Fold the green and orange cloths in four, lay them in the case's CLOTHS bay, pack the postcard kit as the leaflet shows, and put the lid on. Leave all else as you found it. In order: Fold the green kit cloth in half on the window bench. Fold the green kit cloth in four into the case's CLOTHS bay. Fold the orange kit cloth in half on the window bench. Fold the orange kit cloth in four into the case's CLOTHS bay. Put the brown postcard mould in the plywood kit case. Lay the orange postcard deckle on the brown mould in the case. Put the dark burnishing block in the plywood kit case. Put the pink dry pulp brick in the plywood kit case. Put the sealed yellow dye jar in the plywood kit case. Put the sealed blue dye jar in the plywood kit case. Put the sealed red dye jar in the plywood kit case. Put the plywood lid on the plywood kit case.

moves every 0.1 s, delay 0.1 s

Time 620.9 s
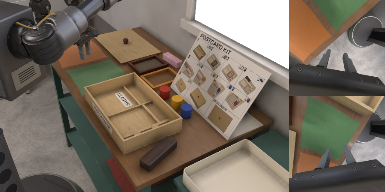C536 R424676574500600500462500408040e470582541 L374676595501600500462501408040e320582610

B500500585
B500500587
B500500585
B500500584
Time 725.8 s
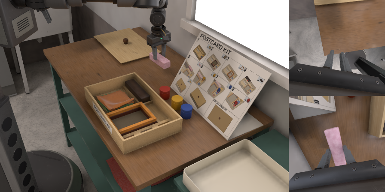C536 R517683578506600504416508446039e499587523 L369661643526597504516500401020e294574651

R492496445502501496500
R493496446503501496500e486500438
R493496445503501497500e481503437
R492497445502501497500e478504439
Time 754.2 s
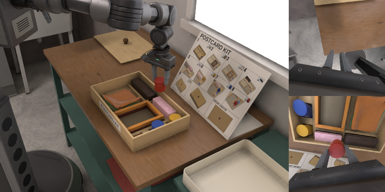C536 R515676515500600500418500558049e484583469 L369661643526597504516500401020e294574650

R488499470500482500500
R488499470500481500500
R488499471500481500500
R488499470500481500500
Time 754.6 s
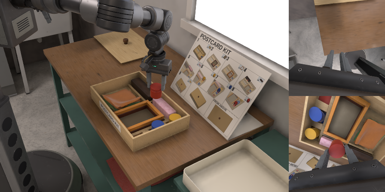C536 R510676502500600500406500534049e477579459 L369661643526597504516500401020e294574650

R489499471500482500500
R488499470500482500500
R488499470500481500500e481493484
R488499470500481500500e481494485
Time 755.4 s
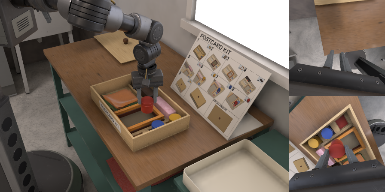C536 R501675478500600501402500480049e461572445 L369660643526597504516500401020e294573650

R489500471500481500500
R489505473500482500500
R490509476500485500500
R494507486500491500500
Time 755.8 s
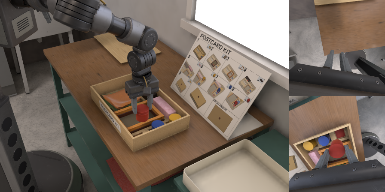C536 R496676466500600500411500455049e454570441 L369661643526597504516500401020e294574650

R498503494
hold
hold
hold
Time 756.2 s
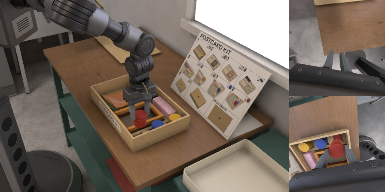C536 R495678462500600500414500448049e452570440 L369661643526597504516500401020e294574650

hold
R499514497
R499528494499500499500
R499536492
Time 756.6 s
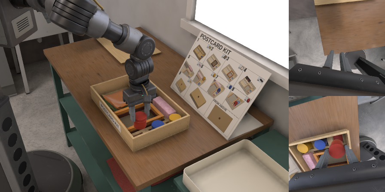C536 R494682462500600500414500448048e453571440 L369661643526597504516500401020e294574650

R499534492
R499525495e500521498
R499515498e500515500
R499510500
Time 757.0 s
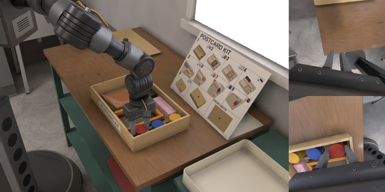C536 R494694459501600500414500448049e454581440 L369660643526597504516500401020e294573650

R499509501
R500506501
R500502500
hold
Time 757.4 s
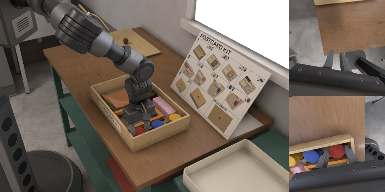C536 R494698459501600500414500448049e454584440 L369661643526597504516500401020e294574650

hold
hold
R500500500500500500510
R500500500500500500506
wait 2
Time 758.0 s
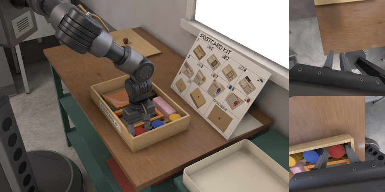C536 R494698459501600500414501448059e454584440 L369661643526597504516500401020e294574650

R500497500
R500481500
R499466503500499500500
R497466517500495499500
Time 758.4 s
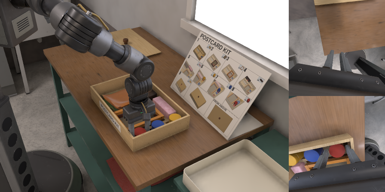C536 R494695459501600499414500448055e454582440 L369661643525597504516500401020e294574650

R495478534500490498500
R495490548500487497500e512496508
R495497554500485497505e516503510
R495500556501484497500e521508514
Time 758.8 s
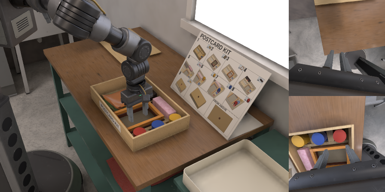C536 R493685471504600499421503439055e455575441 L369661643526597504516500401020e294574650

R494500555500484497500e526508518
R494500556500485496500
R494500556500484497500
R494500556500484497500
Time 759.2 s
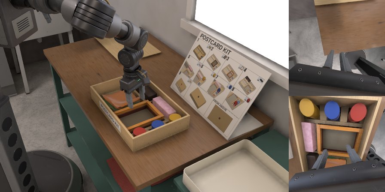C536 R490685494509600501437506423060e466578449 L369660643526597504516500401020e294573650

R494500556500484497500e534510536
R494500556501485497500e534511539
R494500556501485497500e533511544
R493500556500484496500e534510551
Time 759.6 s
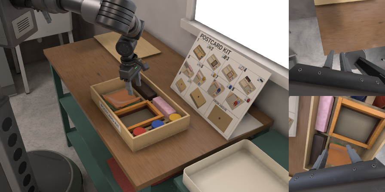C536 R488685517513599503456509411060e480581463 L369661643525597504516500401020e294574650

R493500556500484496500
R493500556500485497500
R494500555500485497500
R494500555500484496500
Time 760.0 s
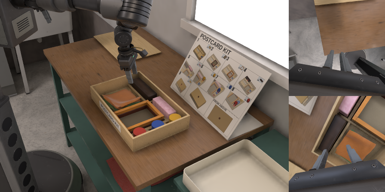C536 R485685540517598507478510403060e493585486 L369661643526597504516500401020e294574650

R493500555500484496500
R493500556500485497500
R494499556500485497500
R493499557500484497500e502503557
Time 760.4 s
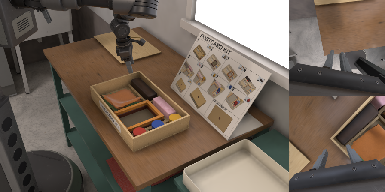C536 R483685563520598511500511401060e499589510 L369661643526597504516500401020e294574650

R493499556500484496500e499501556
R494499556501485496500e497499551
R493500555501485496500
R493500555500484496500
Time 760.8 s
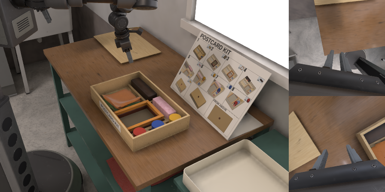C536 R480685586521596515523510403060e499589533 L369661643526597504516500401020e294574650

R493500556500484497500
R493499555500485497500
R493499555501485496500
R493499556501484496500
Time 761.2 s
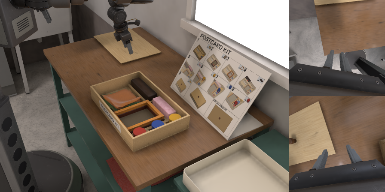C536 R478685609522596520544508411060e494591551 L369661643526597504516500401020e294574650

R493500555501484496500e482498539
R493499556500484497500e480498539
R493499556500485497500e478500538
R493499555501485496500
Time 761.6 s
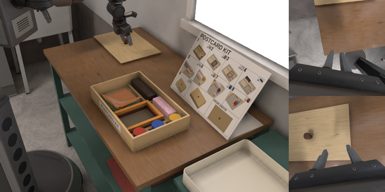C536 R475685632522594525564506423060e487591568 L369661643526597504516500401020e294574650

R493500556501484496500
R493502555501484496500
R493505552501485497500
R494512543501488497500
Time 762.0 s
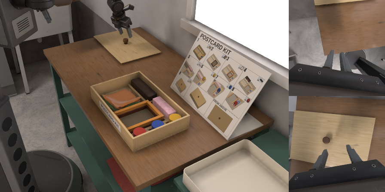C536 R472686655520593530579502439060e476592583 L369661643526597504516500401020e294574650

R496518531500492498500
R499515515500496499500
R500506505
hold
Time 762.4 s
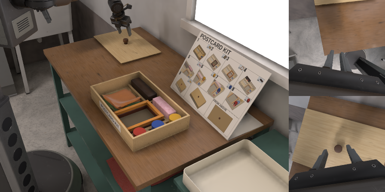C536 R470691669518593532587500450060e465597593 L369661643526597504516500401020e294574650

hold
hold
hold
R501510499
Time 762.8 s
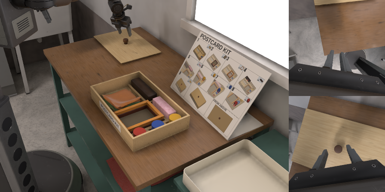C536 R470691669518593533587500450060e465597593 L369661643526597504516500401020e294574650

R502520499500500499500
R502527499
R501525500
R500520500
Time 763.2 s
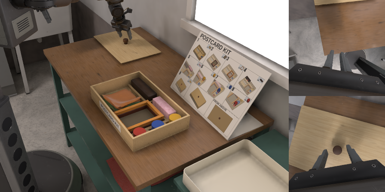C536 R470698669519593532587500450060e463602593 L369661643526597504516500401020e294574650

R500512499500500500460
R500506499500500500460
R500503500500500500460
hold
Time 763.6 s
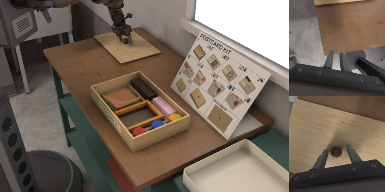C536 R470704669519593532587500450060e461606594 L369661643526597504516500401020e294574650

R500500500500500500472
hold
hold
hold
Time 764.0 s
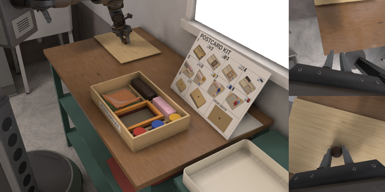C536 R470704669519593532587500450031e461607594 L369661643526597504516500401020e294574650

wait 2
R500481498
R500463496
R501451491e524463488
R502454481501500500500e529465480
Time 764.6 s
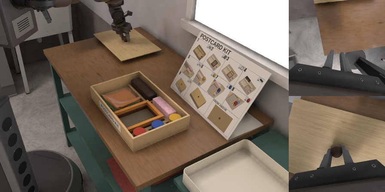C536 R471698668519593532587499450031e464602593 L369661643525597504516500401020e294574650

R504462467e534470471
R505471456e537477462
R507483449e536484458
R507491445e533490456
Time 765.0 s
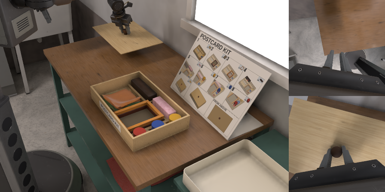C536 R472683656520592533587500450031e477590582 L369661643526597504516500401020e294573650

R507496443500500500500e530495454
R506496444501500500500e526496453
R506498444e523496453
R506497443
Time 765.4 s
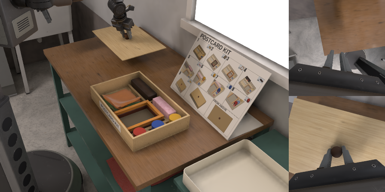C536 R475681633520592534587500450031e489587563 L369661643526597504516500401020e294574650

R507497443500499500500
R507498443
R507498443501500500500
R506498444
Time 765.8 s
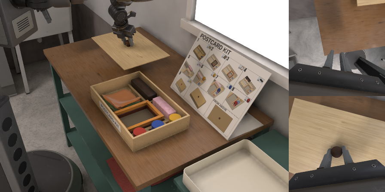C536 R478680610519592534587500451031e497587542 L369661643526597504516500401020e294574650

R506498444
R506497444500500500500
R507498444
R507498444
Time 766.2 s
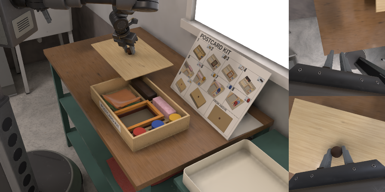C536 R481680587519592535587500451031e499587516 L369661643526597504516500401020e294574650

R507498444500500499500
R507497444e478498428 Le500500499
R507497444
R506498445501500500500
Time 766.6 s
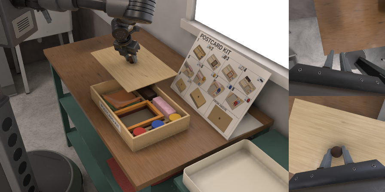C536 R484679564520591535587500452031e494586488 L369661643526597504516500401020e294574650

R506498444
R506498444e455496438 Le499500500
R506497444
R507498444
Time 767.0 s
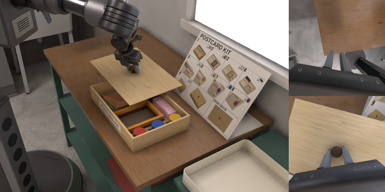C536 R487679541519591536588500452031e478585461 L369661643526597504516500401020e294574650

R507498444501501499500
R507499446e454494464
R506504450
R504508460
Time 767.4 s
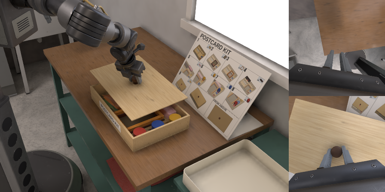C536 R490678518520591537588500452031e458582443 L369661643526597504516500401020e294574650

R502506477
R502502492
hold
hold
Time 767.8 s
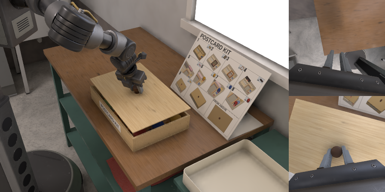C536 R491681507520591537587500451031e451582438 L369661643526597504516500401020e294574650

R499498500
hold
hold
R499497500
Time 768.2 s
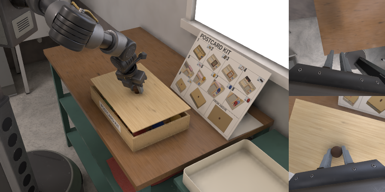C536 R491681507520591537587500451031e451582438 L369661643526597504516500401020e294574650

hold
hold
hold
R499503499500499500500
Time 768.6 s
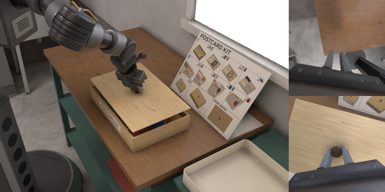C536 R491681507520591537587500451031e451581438 L369661643526597504516500401020e294574650

R499508498
R499510498501499500500
R499509499
R498505498
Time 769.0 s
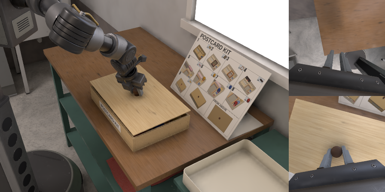C536 R491684507520590538588501453031e451583438 L369661643526597504516500401020e294574650

R498501495
R498499495
R498499495e500494499
R499502497499500500500e506493503
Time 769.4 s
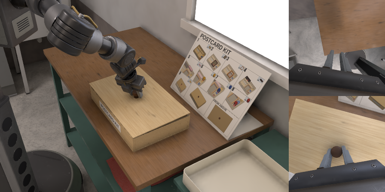C536 R490686505520590538588501453031e450584437 L369661643526597504516500401020e294574650

R499505498497500501500e513494507
R499507498496500501500e514498507
R499506499497499501500
R499503499498499501500
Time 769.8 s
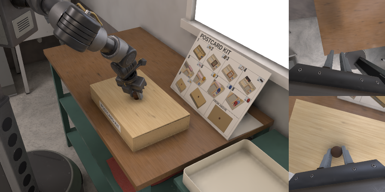C536 R491688506519592535588500452031e453583440 L369661643525597504516500401020e294574650

hold
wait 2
R499500498499500500524
hold
hold
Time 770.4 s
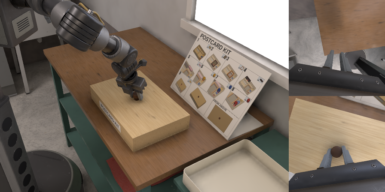C536 R491689506518592534588500452031e455583441 L369661643526597504516500401020e294574650

hold
hold
hold
R499490501
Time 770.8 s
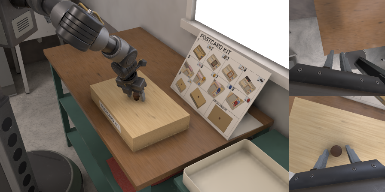C536 R490689505518592533588500452055e455583441 L369661643526597504516500401020e294574650

R499472501
R503458499498500502525
R510454497495500504500e508457511
R518453496491500505500e516455520
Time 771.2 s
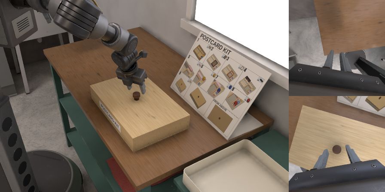C536 R491677505517593532588500452059e455574441 L369661643526597504516500401020e294574650

R524454494488500507500e521456527
R521464495489500506500
R511482498494500503500
R503496500498500501500
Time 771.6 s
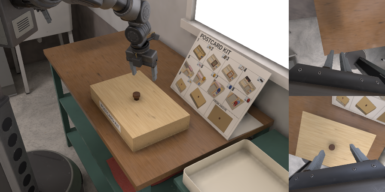C536 R499660503510598518588500453080e461557450 L369661643525597504516500401020e294574650

hold
hold
hold
hold
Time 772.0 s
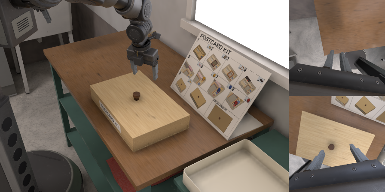C536 R500660503509598517588500453080e462556451 L369660643526597504516500401020e294574650

hold
R501500499
hold
R500500500
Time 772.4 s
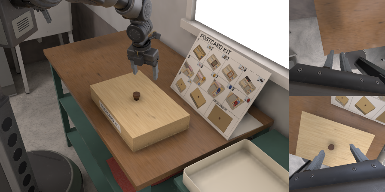C536 R500660503509598517588500453080e462556451 L369661643526597504516500401020e294574650

hold
hold
hold
hold
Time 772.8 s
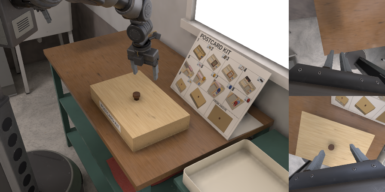C536 R500660503509598517588500453080e462556451 L369661643526597504516500401020e294574650

hold
hold
hold
hold
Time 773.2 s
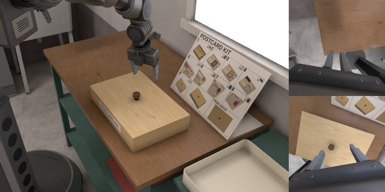C536 R500660503509598517588500453080e462556451 L369661643526597504516500401020e294574650

hold
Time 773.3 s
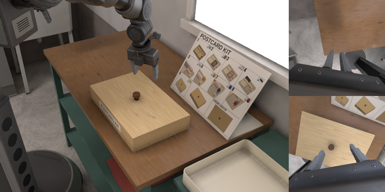C536 R500660503509598517588500453080e462556451 L369661643526597504516500401020e294574650

hold
hold
hold
R500500500
done
